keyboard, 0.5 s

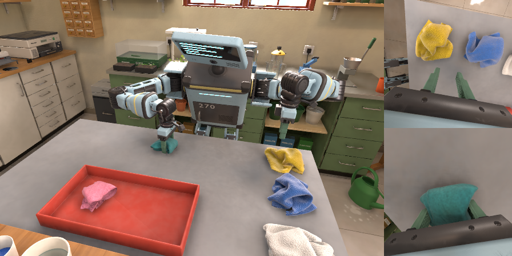R -105 664 958, 0 100 0, -35 0 -94, 70. L 371 482 805, 1 100 1, -29 1 -96, 40. Base. Camera 1476, 1 50 86, 100 -2 0

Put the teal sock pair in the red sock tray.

R> d1 x17
